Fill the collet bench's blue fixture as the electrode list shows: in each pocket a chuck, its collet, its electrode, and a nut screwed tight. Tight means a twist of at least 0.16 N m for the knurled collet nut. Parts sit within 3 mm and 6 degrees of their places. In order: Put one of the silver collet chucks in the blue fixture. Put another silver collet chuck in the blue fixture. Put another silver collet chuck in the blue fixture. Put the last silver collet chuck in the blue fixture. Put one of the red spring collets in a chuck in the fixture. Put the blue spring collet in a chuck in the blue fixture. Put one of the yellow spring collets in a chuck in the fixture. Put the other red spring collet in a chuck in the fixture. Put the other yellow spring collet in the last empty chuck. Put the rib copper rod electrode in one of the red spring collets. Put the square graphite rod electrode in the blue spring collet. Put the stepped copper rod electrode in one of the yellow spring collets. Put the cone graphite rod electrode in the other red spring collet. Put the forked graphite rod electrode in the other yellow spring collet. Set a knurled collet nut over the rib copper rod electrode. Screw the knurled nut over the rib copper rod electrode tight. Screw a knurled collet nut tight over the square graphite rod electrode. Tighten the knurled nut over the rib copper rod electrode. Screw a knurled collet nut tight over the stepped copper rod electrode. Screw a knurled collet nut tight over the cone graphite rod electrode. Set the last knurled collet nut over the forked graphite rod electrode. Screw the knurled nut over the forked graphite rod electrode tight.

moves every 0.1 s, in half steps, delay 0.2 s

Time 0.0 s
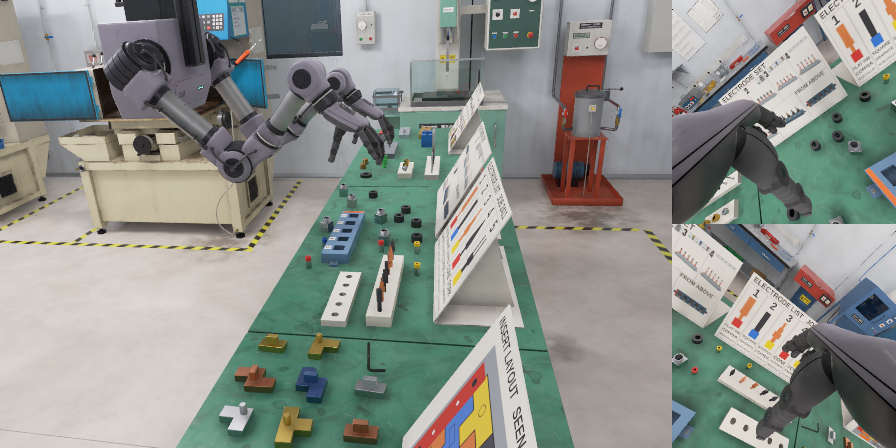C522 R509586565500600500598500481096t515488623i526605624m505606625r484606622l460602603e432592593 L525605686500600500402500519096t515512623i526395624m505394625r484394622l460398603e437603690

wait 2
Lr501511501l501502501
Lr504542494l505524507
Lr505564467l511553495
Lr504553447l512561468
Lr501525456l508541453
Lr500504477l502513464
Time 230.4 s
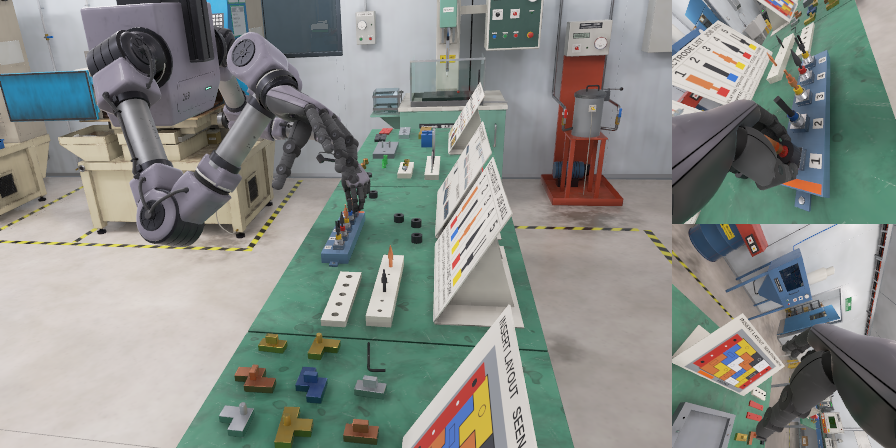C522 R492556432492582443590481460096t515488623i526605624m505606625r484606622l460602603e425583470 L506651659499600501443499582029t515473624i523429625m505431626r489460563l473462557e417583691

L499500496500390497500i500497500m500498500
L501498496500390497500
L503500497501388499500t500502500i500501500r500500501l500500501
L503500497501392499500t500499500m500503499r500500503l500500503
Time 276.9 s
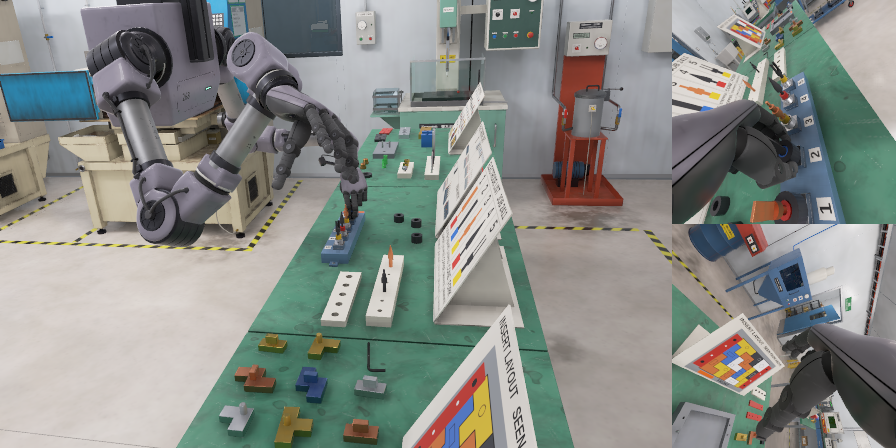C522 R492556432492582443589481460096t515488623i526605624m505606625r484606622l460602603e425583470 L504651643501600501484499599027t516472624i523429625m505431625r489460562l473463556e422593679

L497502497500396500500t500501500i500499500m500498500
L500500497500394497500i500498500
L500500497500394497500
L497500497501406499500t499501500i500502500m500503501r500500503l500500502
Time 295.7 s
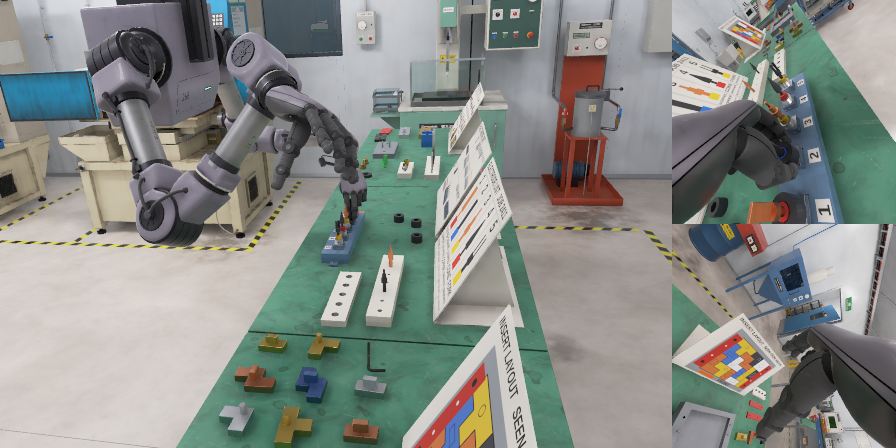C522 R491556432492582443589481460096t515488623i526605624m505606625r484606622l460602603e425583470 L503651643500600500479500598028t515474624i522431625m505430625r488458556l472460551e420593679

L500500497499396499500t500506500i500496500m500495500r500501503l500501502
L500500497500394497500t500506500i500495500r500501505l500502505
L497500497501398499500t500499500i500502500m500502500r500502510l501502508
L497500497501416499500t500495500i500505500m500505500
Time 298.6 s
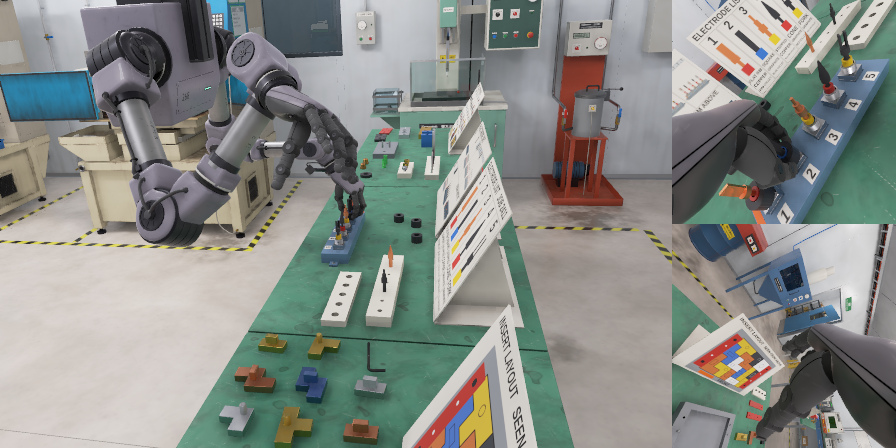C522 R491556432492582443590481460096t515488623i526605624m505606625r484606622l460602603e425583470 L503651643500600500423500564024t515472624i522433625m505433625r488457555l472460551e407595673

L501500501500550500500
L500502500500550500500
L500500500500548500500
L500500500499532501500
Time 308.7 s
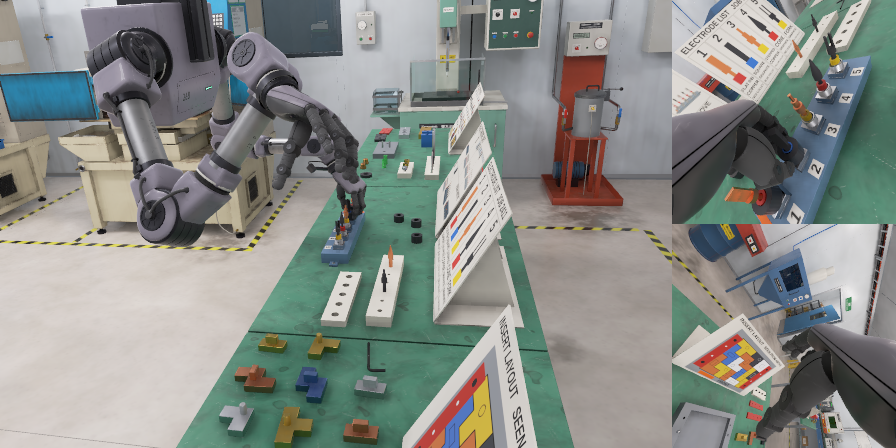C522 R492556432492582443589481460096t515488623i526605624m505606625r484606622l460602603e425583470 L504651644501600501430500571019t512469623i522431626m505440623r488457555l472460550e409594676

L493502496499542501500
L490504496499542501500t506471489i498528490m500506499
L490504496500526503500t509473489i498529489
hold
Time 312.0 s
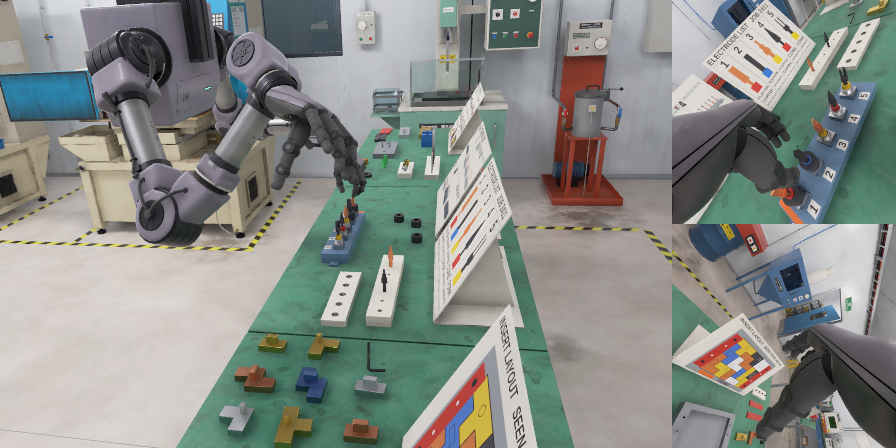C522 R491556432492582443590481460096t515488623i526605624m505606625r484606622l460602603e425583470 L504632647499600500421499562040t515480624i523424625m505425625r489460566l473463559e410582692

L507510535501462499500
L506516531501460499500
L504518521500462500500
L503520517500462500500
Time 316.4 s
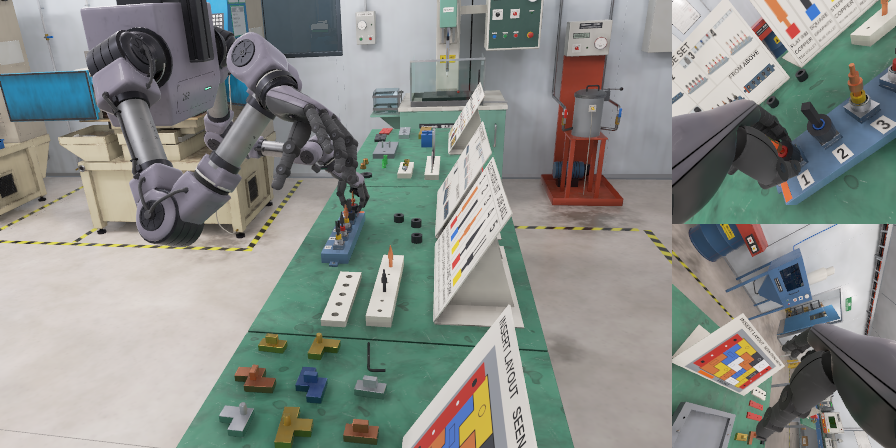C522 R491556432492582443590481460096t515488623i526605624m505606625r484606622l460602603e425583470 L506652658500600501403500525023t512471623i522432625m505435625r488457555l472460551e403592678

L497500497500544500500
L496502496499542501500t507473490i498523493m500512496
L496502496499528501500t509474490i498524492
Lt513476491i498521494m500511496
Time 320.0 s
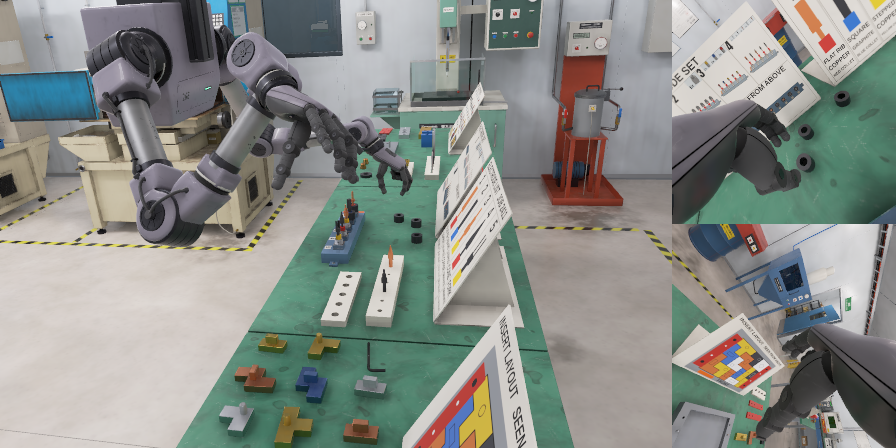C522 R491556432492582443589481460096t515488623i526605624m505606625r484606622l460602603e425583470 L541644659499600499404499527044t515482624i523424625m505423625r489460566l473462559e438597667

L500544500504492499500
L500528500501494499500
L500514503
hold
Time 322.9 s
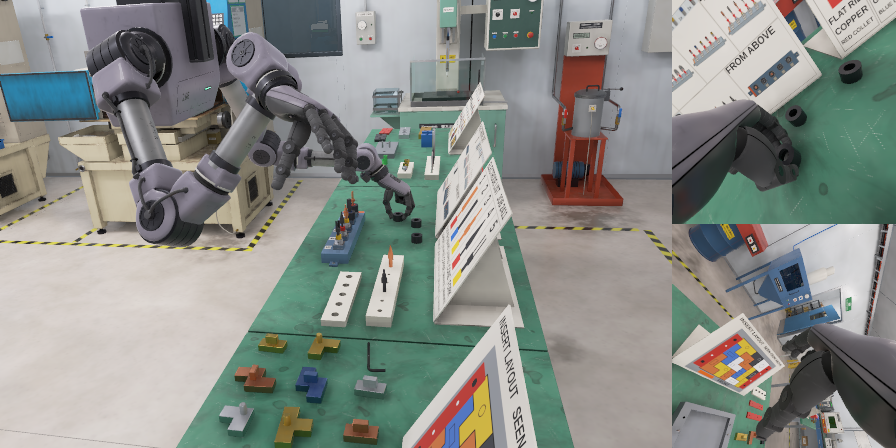C522 R491556432492582443590481460096t515488623i526605624m505606625r484606622l460602603e425583470 L543660659500600500402500518025t515475624i522435625m505435625r489460559l473462554e440599659

L476422482499496501500t502479494i499512496m500510495r500499498l500499498
L462420470499494501500m500510496r500499498
L449426460l500499499
L439436453500496500500r500499499l500499499
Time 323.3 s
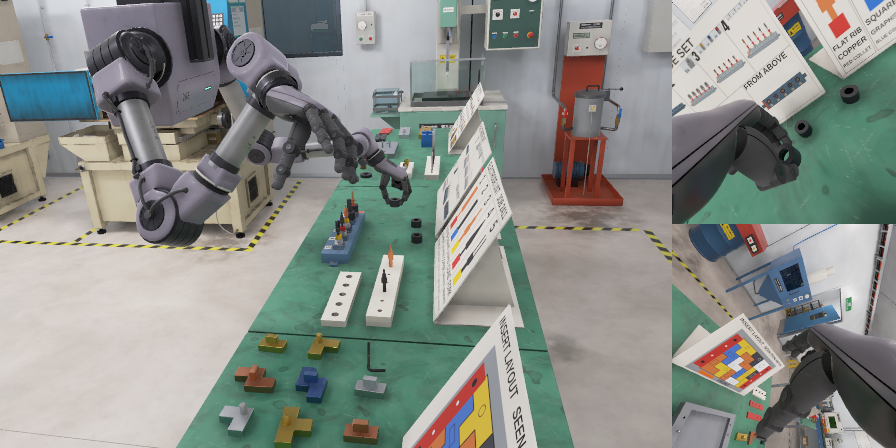C522 R491556432492582443590481460096t515488623i526605624m505606625r484606622l460602603e425583470 L538643655500600500401500514025t515475624i522435625m505436625r488458557l472461552e433600663

L429446446500496500500
L424460441499496501500
L421472441499496501500
L419480439499496501500
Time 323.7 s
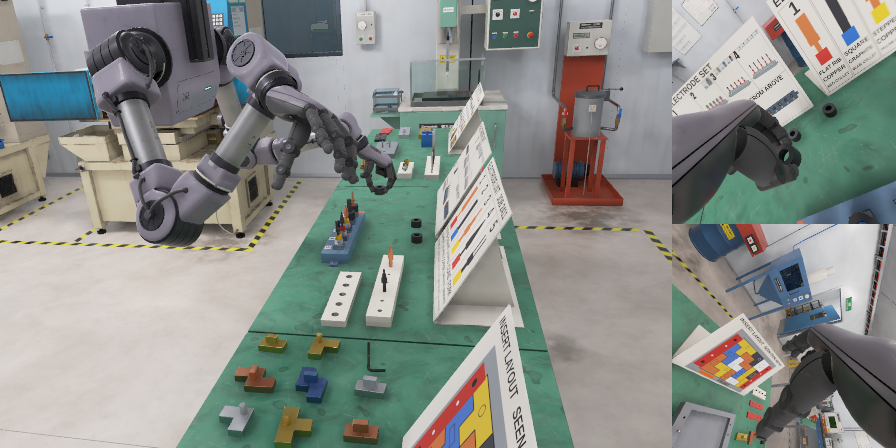C522 R491556432492582443589481460096t515488623i526605624m505606625r484606622l460602603e425583470 L524632645501600500401501511025t515475624i522435625m505436625r488457556l472460551e421603658

L425488442499496501500
L434496448500496503500
L446504458500494503500
L459508467
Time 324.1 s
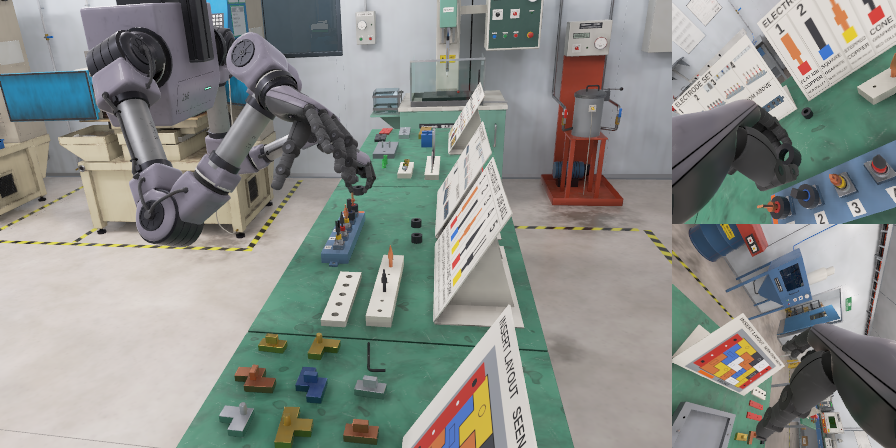C522 R491556432492582443589481460096t515488623i526605624m505606625r484606622l460602603e425583470 L508629633500600500400500508025t515475624i522435625m505436625r488457556l472460551e407606640

L473508479500498500500
L484508487500498500500
L494506494
L499504499
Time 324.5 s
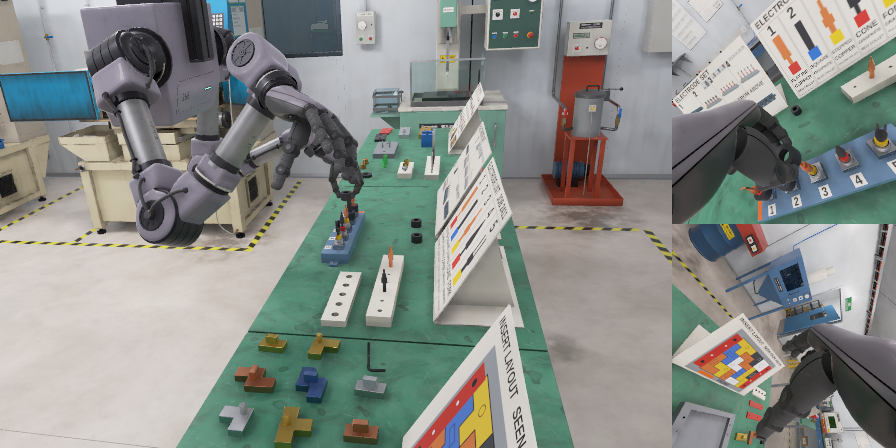C522 R491556432492582443590481460096t515488623i526605624m505606625r484606622l460602603e425583470 L501630627500600500400500505025t515475624i522435625m505436625r488457556l472460551e400605627

L499502499
hold
hold
hold
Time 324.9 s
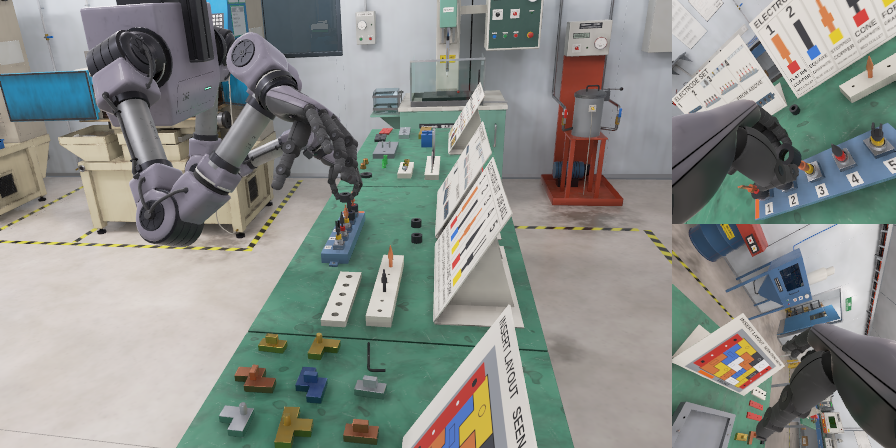C522 R491556432492582443590481460096t515488623i526605624m505606625r484606622l460602603e425583470 L501631627500600500400500505025t515475624i522435625m505436625r488457556l472460551e400605627

hold
L500506500
L500512500501500501500
L499516501
L500516500
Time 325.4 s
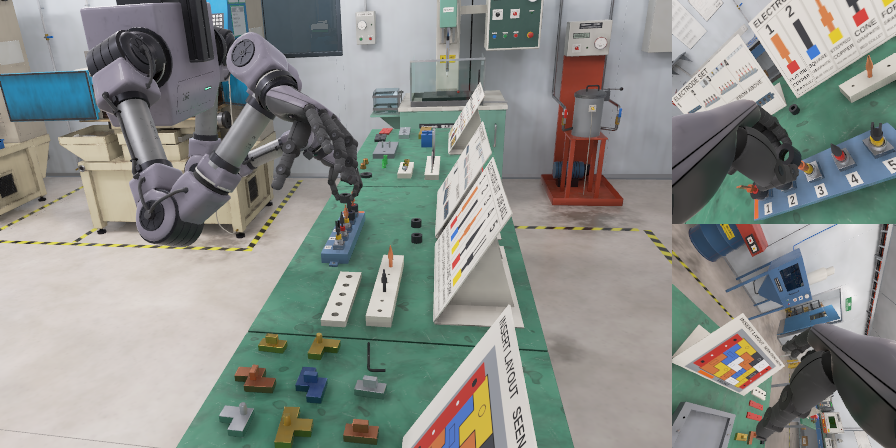C522 R491556432492582443590481460096t515488623i526605624m505606625r484606622l460602603e425583470 L501632627500600500400500505025t515475624i522435625m505436625r488457556l472460551e399605627

L500520500
L500522500
L500524500
L500524500
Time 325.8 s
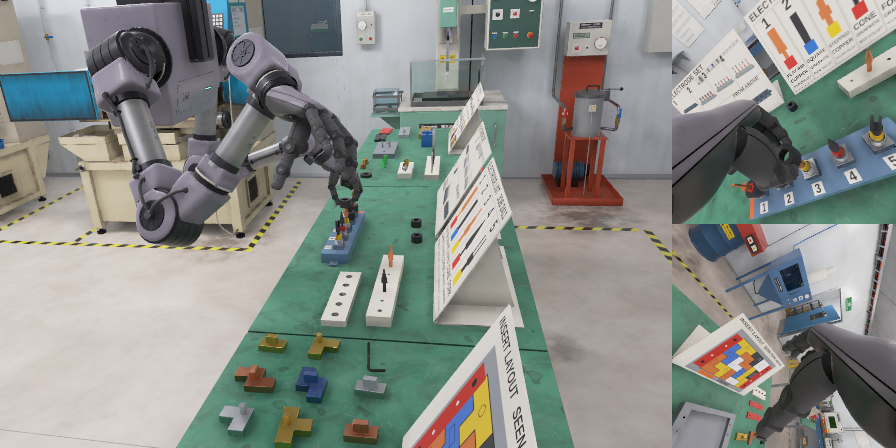C522 R491556432492582443589481460096t515488623i526605624m505606625r484606622l460602603e425583470 L501636627499600500400499505025t515475624i522435625m505436625r488457556l472460551e398605627

L500524500
L500526500
L500528500
L500528500
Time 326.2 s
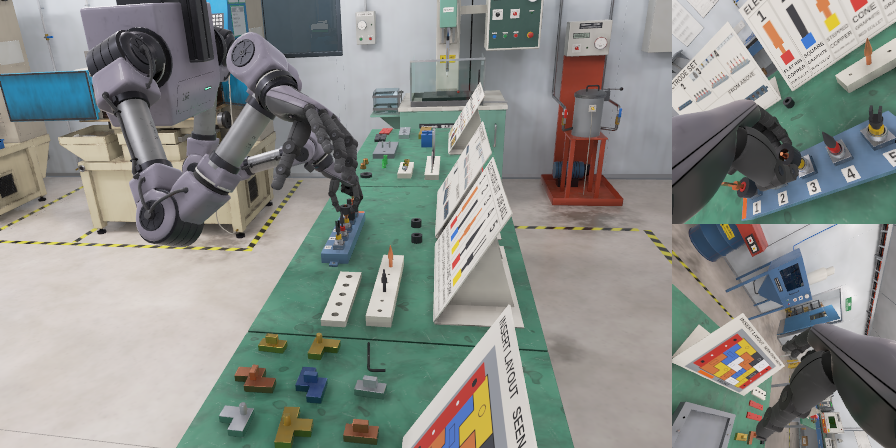C522 R491556432492582443589481460096t515488623i526605624m505606625r484606622l460602603e425583470 L501642627499600500400499505025t515475624i522435625m505436625r488457556l472460551e397605628

L500526500
L500522500
L500518500
L501512501
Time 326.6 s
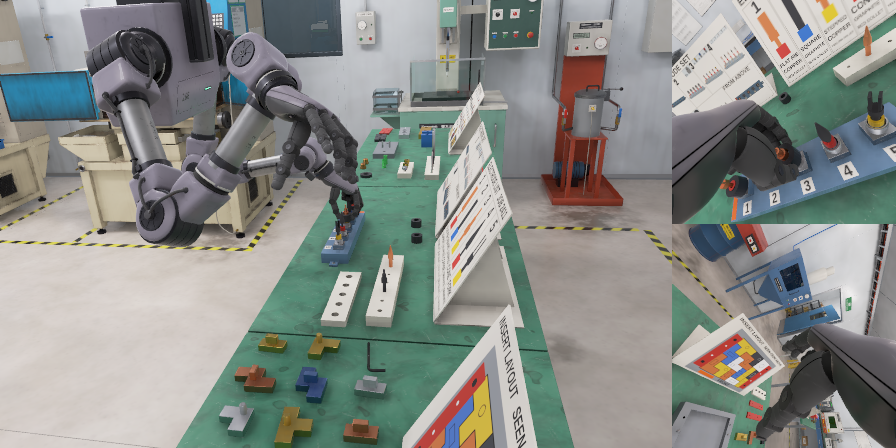C522 R491556432492582443589481460096t515488623i526605624m505606625r484606622l460602603e425583470 L501648627499600500400499505025t515475624i522435625m505436625r488457556l472460551e397604629

L501508501
L500504500
hold
hold
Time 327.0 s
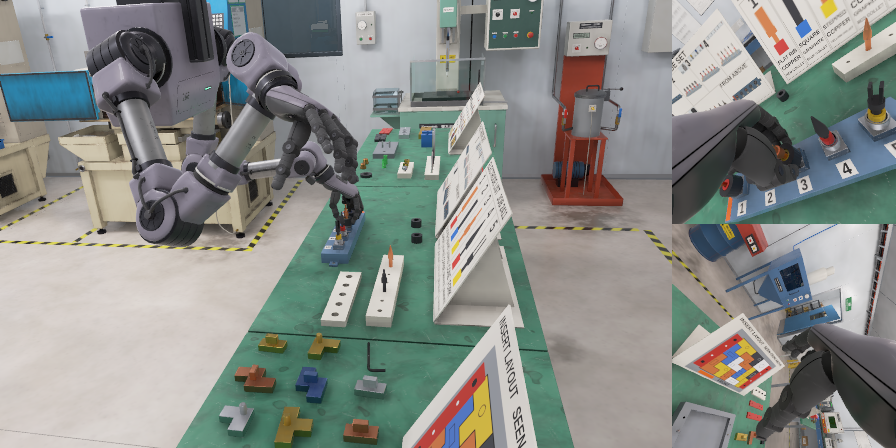C522 R491556432492582443589481460096t515488623i526605624m505606625r484606622l460602603e425583470 L501650627499600500400499505025t515475624i522435625m505436625r488457556l472460551e397604629

L500500500501522499500t502480494i499511497m500508497
L499500499500550500500
L499502501500576500500t502481495i499510497m500507497
L497502500500596500500t502482495
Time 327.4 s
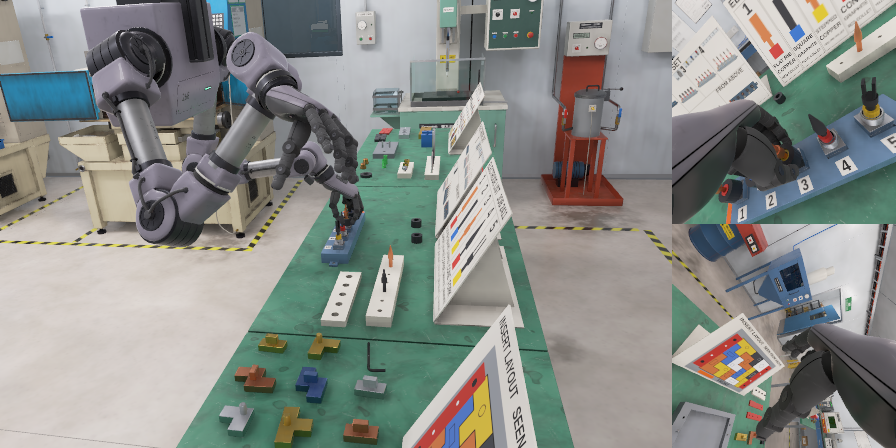C522 R491556432492582443590481460096t515488623i526605624m505606625r484606622l460602603e425583470 L501650627500600501402500522025t515475624i522435625m505436625r488457556l472460551e397605635

L497502500500608500500
L497502500499606501500
L496502501499606501500
L496502501499602501500t501487497i499507498m500505498
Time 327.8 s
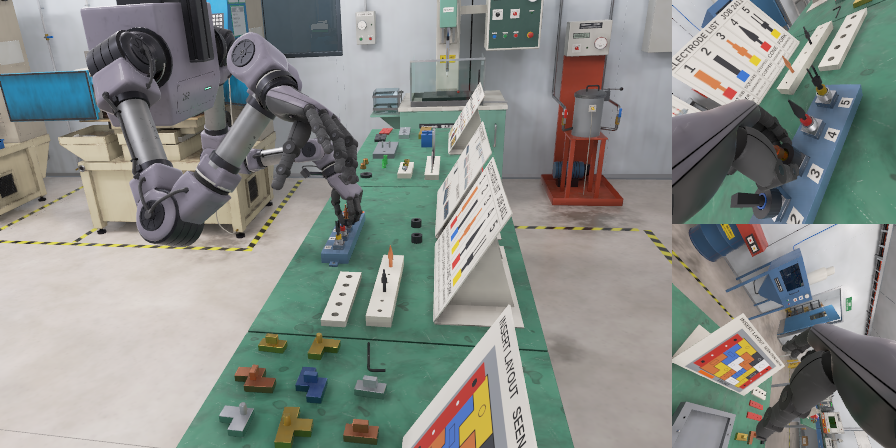C522 R491556432492582443589481460096t515488623i526605624m505606625r484606622l460602603e425583470 L501650627501600502442499582025t516475624i522435625m505436625r488457556l472460551e408602658

L497500503499564504500t500496499i500503499m500502499
L499500504499516504500t500501500i500499500m500499500
L499502504500458503500
L499502504499416501500t500501500
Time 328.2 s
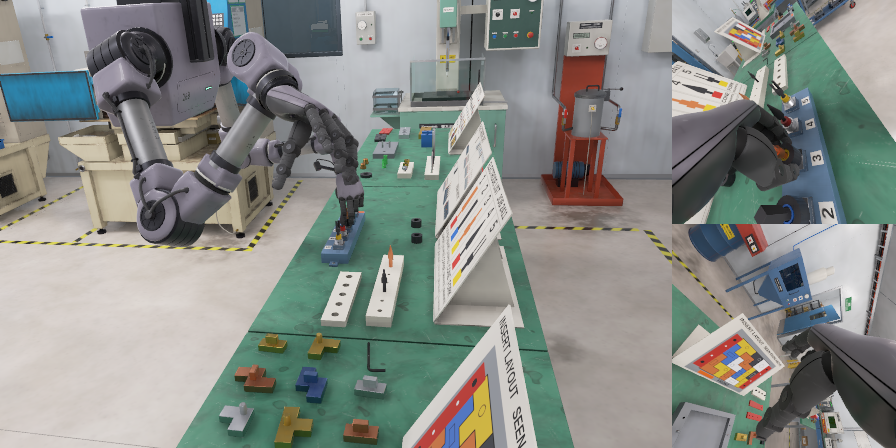C522 R492556432492582443589481460096t515488623i526605624m505606625r484606622l460602603e425583470 L500650627501600500485500599027t516476624i522433625m505434625r488457556l472460551e420601663

L497502503500398500500t500501500i500500499m500500499
L499500501500392500500t500503500i500498500m500498500
L499500501501392499500t500504500i500496500m500498499
L499500501501398499500t499498500i500499500m500500499r500503511l501503509
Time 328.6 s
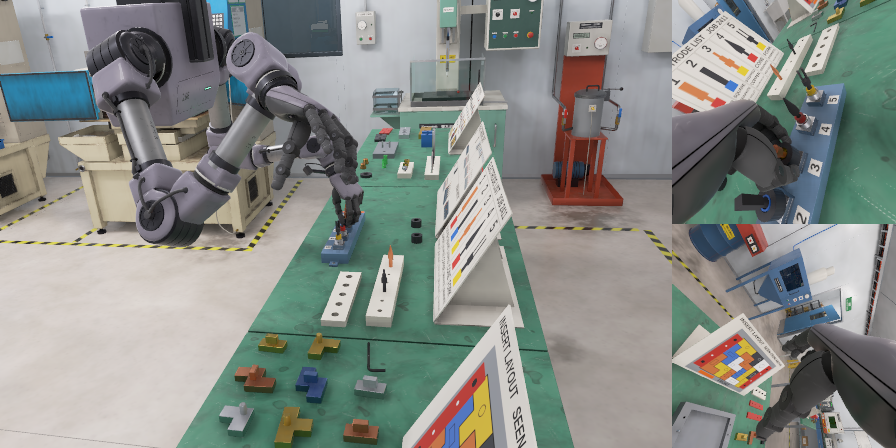C522 R491556432492582443590481460096t515488623i526605624m505606625r484606622l460602603e425583470 L500650628499600500426499567030t516477624i522432625m505431625r488457556l472460551e404603655

L499498499501414499500t499495500m500501500
L500498497503440497500i500501500m500499500
L500500500503486497500t500496500
L499500501501534499500t500496500m500499500
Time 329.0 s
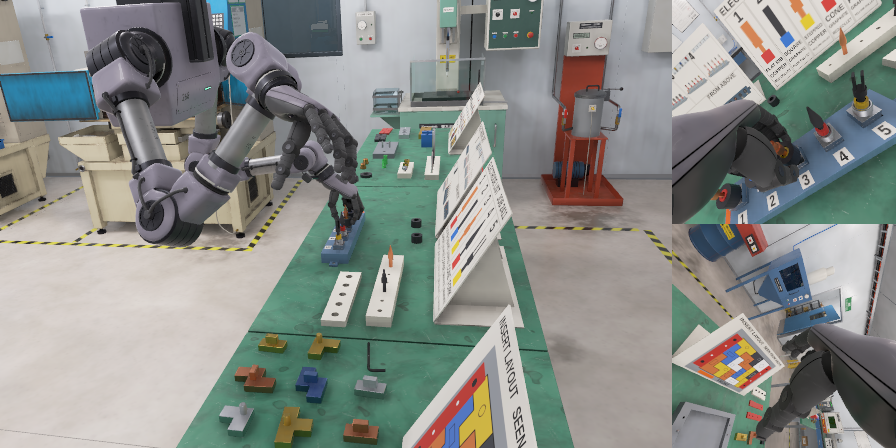C522 R491556432492582443589481460096t515488623i526605624m505606625r484606622l460602603e425583470 L500650628499600499401500512029t515475624i523430625m505430625r489461566l473463559e396604633

L501500504501572501500
L503500503500596500500t500496499i500503499m500502499r500499499l500500499
L501498501500604500500t501490497i499507498m500505498r500500497l500500498
L501498501499608501500t501484495i499509498m500508498l500500497
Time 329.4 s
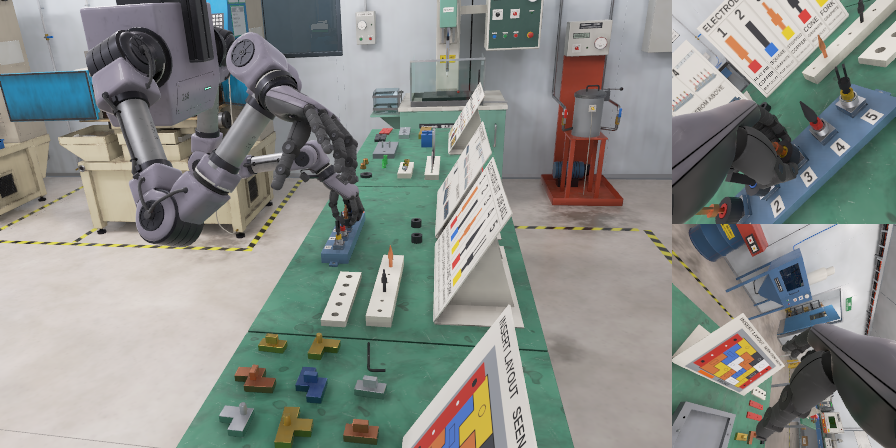C522 R491556432492582443590481460096t515488623i526605624m505606625r484606622l460602603e425583470 L500650628500600501416499554028t515473624i523430625m505429625r489460566l473463560e401604649

L503498500499608501500t501486496i499510498r500500497
L501496501497600500500t501490497i499507499m500505499
L501496501496560501500t500497499i500502499m500501499r500500501l500500501
L501498501499516501500t500501500i500499500m500499500
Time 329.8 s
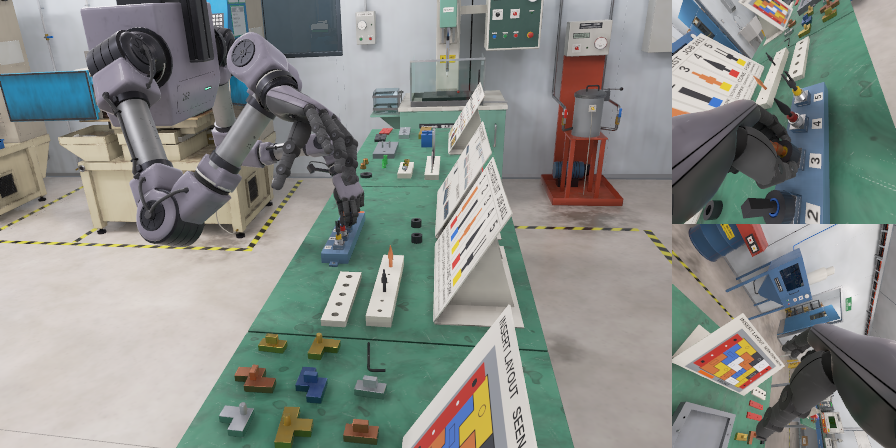C522 R491556432492582443589481460096t515488623i526605624m505606625r484606622l460602603e425583470 L500650628501600501476499597025t515471624i523430625m505431625r489460563l473463557e418601663

L499498499500460500500i500499500m500499500
L497498497499418501500t500501500i500499500m500499500
L496500499499398501500t500501500i500499500m500498500
L499500499500392500500t500501500i500498500
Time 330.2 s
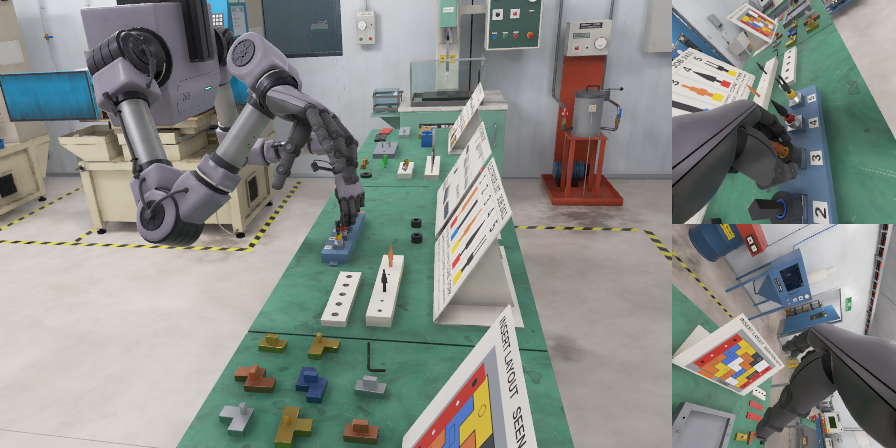C522 R491556432492582443590481460096t515488623i526605624m505606625r484606622l460602603e425583470 L500650628499600500457499590029t515473624i523429625m505430625r489460564l473463558e413601663

L500500497501394499500i500499500m500499499
L500500497501398499500i500502500m500500501r500500502l500500502
L500500497501414499500t500497501i500505500m500503501
L500500497503440497500
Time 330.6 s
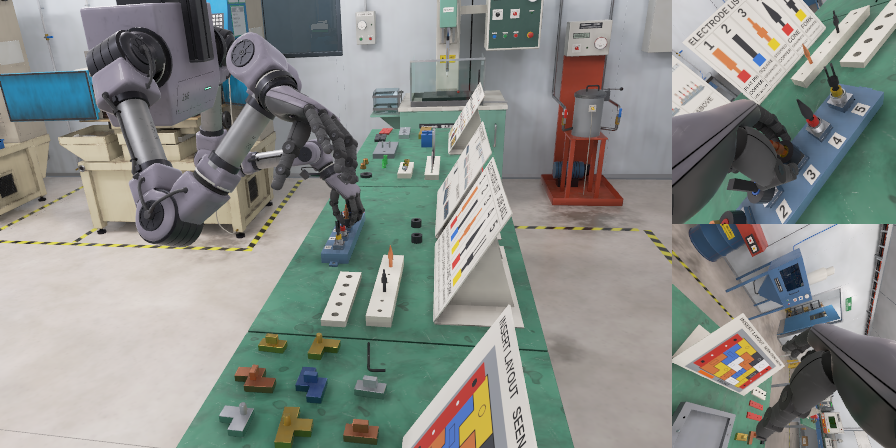C522 R491556432492582443590481460096t515488623i526605624m505606625r484606622l460602603e425583470 L500650628499600499406499535031t515474624i523427625m505428624r489460565l473463558e398604643

L500498500503486497500i500505500m500505500
L499500501503534500500t500499500i500501500m500501500
L500502506501572501500t501492498i500503499m500503499r500500499l500500499
L501500504500596500500t501486496i500506499m500506498r500500497l500500497
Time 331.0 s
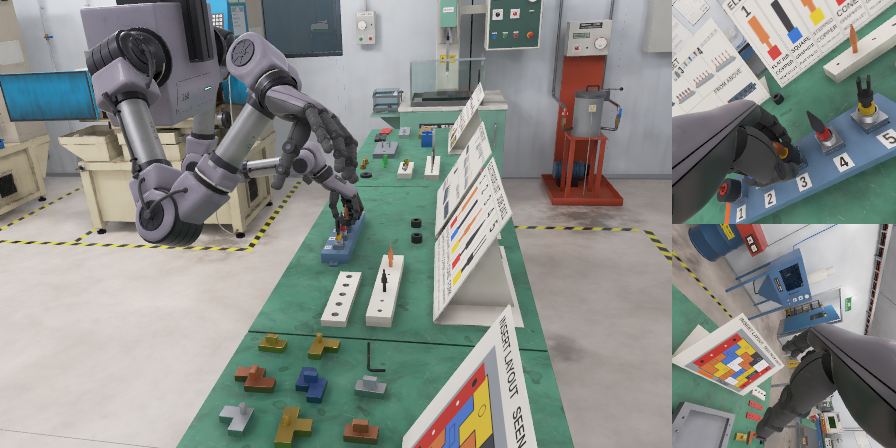C522 R491556432492582443590481460096t515488623i526605624m505606625r484606622l460602603e425583470 L500650627500600500402500522028t515473625i522431626m505431626r489460566l473463560e396604636

L500498503500606500500t501481494i499509498m500508497
L501498501499606501500r500500497
L501498501499608501500t500483495i499511497m500509497r500500497l500500498
L501498501497602500500r500500497l500500498
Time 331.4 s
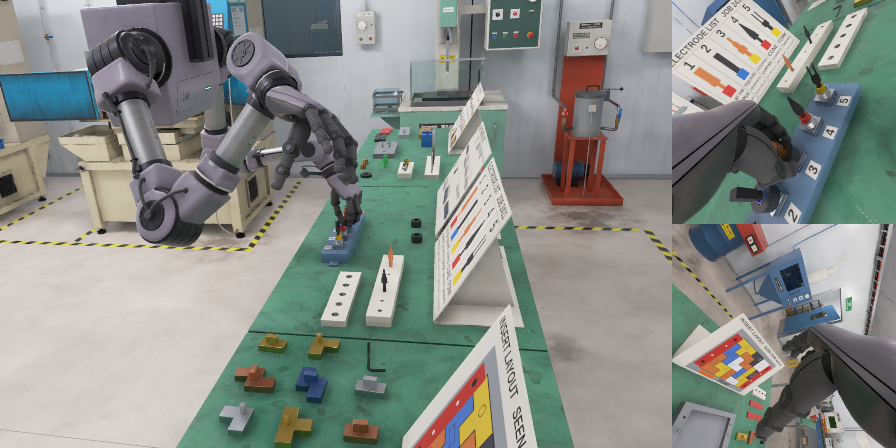C522 R491556432492582443589481460096t515488623i526605624m505606625r484606622l460602603e425583470 L500650628500600502443499582025t516471624i522431626m505431625r489460563l473463557e409602660

L501498501497562500500r500500497l500500498
L501498501499524501500i499509498r500500497l500500498
L500498500
Lr500499497l500499498
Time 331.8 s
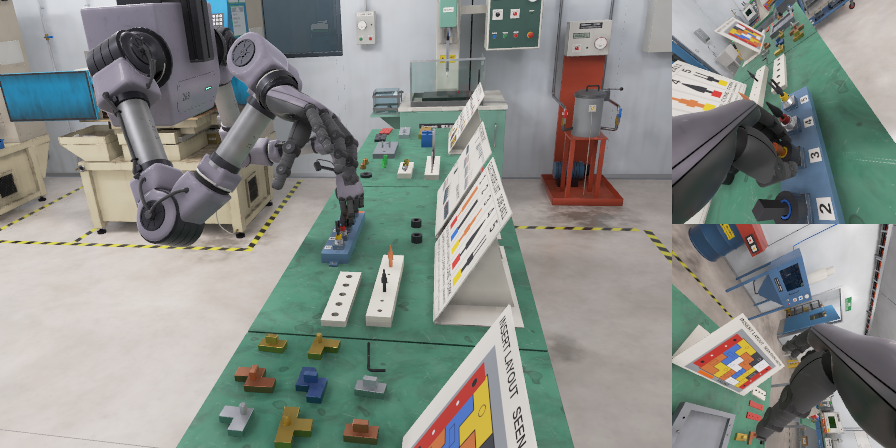C522 R491556432492582443589481460096t515488623i526605624m505606625r484606622l460602603e425583470 L500650628501600500487500599025t515471624i522431625m505431625r489460560l473463555e421601664

hold
hold
Lr500499499l500499498
L501496501
hold
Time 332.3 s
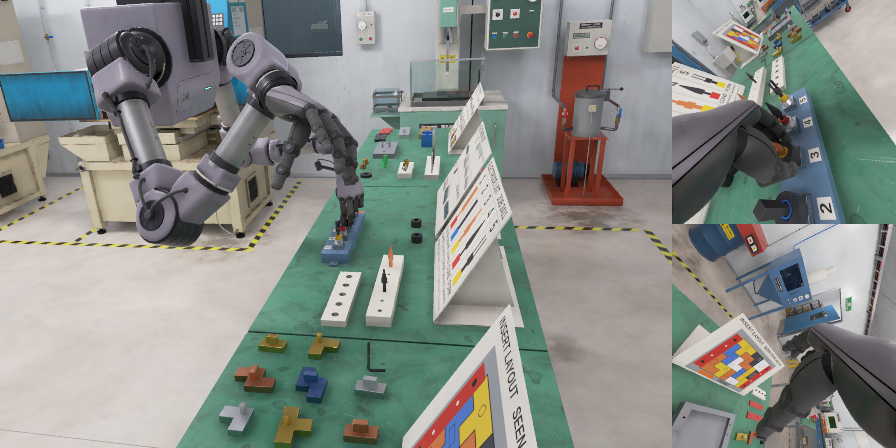C522 R491556432492582443590481460096t515488623i526605624m505606625r484606622l460602603e425583470 L500650628500600500488500599025t515471624i522431625m505431625r488459557l473462552e421601664

Lr500498499l500499499
hold
hold
L500498500500498500500t500491498i500505499m500505499r500501500
L500498500500490500500t501500500i500501500m500501500l500501500
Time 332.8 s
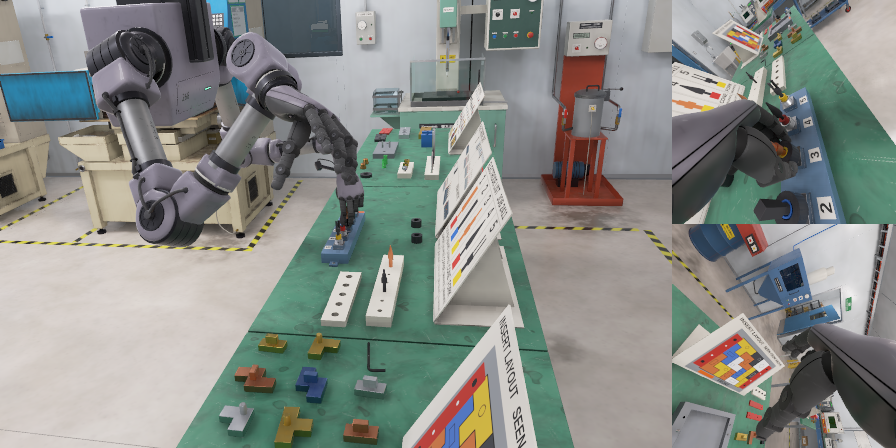C522 R491556432492582443590481460096t515488623i526605624m505606625r484606622l460602603e425583470 L500650628500600500488500599025t515471624i522431625m505431625r488457555l472460551e421601664

L500498500500454500500t500501500i500499500m500499500
L500498500500416500500i500499500
L496500499500398500500t500500499i500499500m500499500
L499500499500396500500t500501500i500499500m500498500
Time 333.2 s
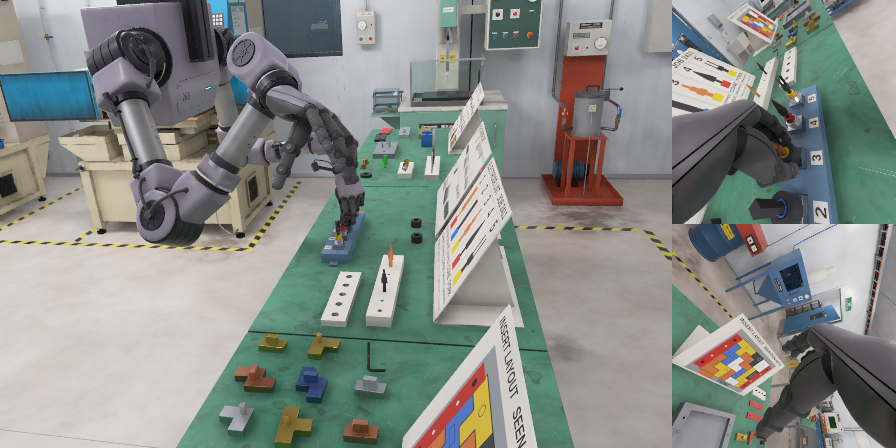C522 R491556432492582443590481460096t515488623i526605624m505606625r484606622l460602603e425583470 L500650628499600500456499590029t515473625i523429626m505430626r488458556l473461551e413601663

L500500497501396499500t500504500i500496500m500495500
L500500497501398499500t500501500i500503499m500503499r500502511l500501509
L497500497501412499500i499507500m500506500
L499500499501442499500i499506500m500506500
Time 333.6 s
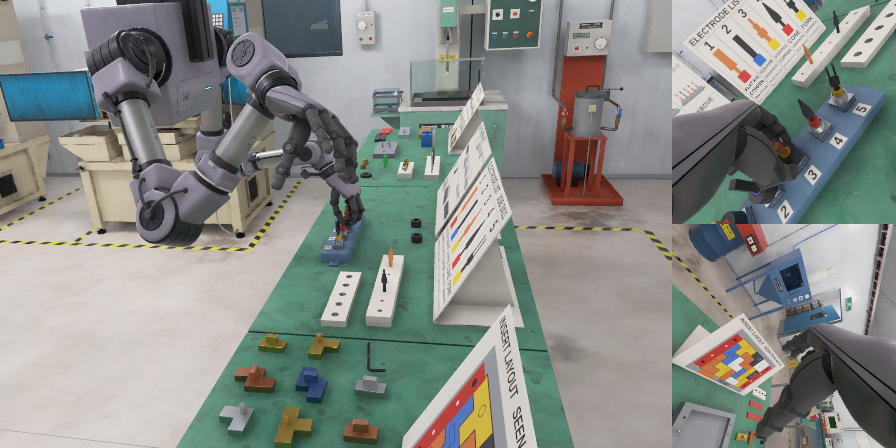C522 R491556432492582443590481460096t515488623i526605624m505606625r484606622l460602603e425583470 L500650628499600499406499534034t515475625i523427626m505427626r488459557l473462552e398604642

L500500500503488500500i500502500m500505500
L499502501503534500500t500494499i500502499m500502499r500500499
L499502504501574499500t501487497i500505498m500505497r500500497l500500497
L500500503500596500500t501482495i499508498m500506497
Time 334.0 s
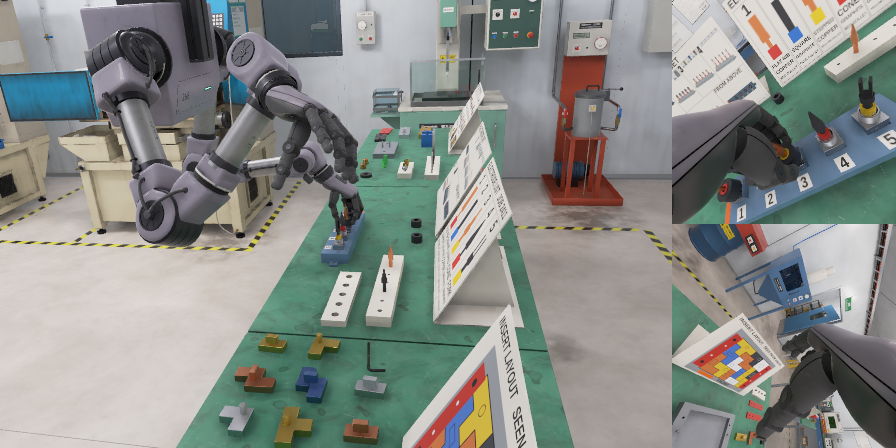C522 R491556432492582443589481460096t515488623i526605624m505606625r484606622l460602603e425583470 L500650627499600500403500522028t515475624i522432626m505432626r489460566l473462559e397604637

L500500503500606500500i499509498r500500497
L501500501499606501500i499511498m500507498r500500497l500500498
L501498501499608501500l500500498
L500498503499600501500t501489497i499508498m500506498
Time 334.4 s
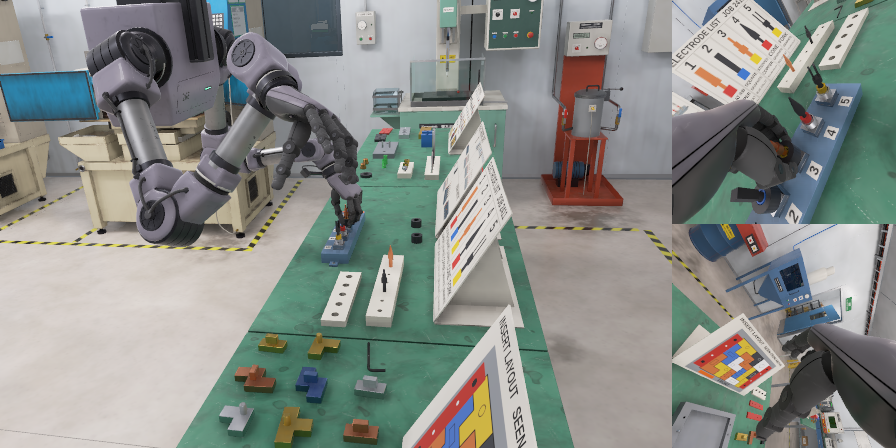C522 R491556432492582443589481460096t515488623i526605624m505606625r484606622l460602603e425583470 L500650628500600501443499582025t515472624i522431625m505433625r489460562l473462556e409602660

L499498501499562501500t500496499i500502499m500502499r500500501l500500501
L499500501499514501500t500500499i500499500m500499500
L497500500499460501500t500501500
L497500500499418501500i500499500m500499500r500500501
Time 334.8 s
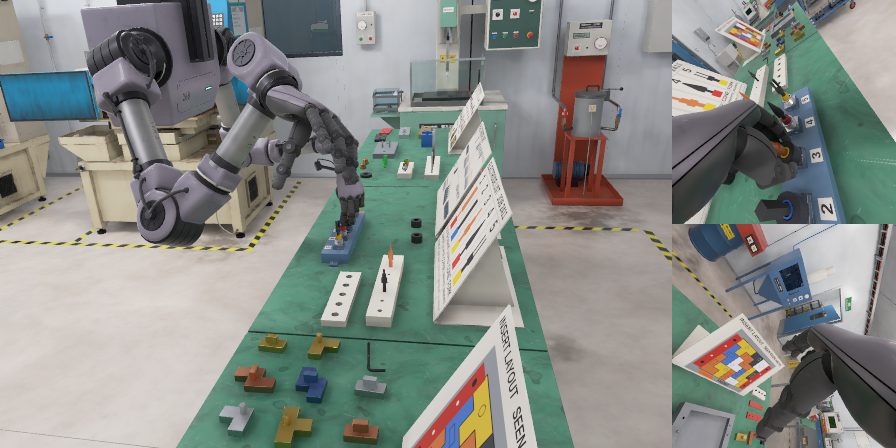C522 R492556432492582443589481460096t515488623i526605624m505606625r484606622l460602603e425583470 L501650628500600500484500599027t515473624i523430625m505432625r489460562l473462556e420601664

L496500499500396500500t500501500i500499500m500499500
L499500499501394499500t500502500i500497500m500498500
L500500497501394499500
L499500499501396499500t500500501i500503500m500501500r500500503l500500503
